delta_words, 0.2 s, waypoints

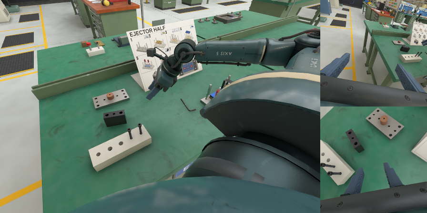R -38 367 448, -56 83 6, 9 -1 100, 48. L -450 235 -187, -19 32 93, 98 0 20, 110. Base. Head -46 45. Camera 499, 0 71 71, 100 0 0

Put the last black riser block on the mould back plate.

R left 51 down 1 near 17 ccw 6 L right 0 B500500500
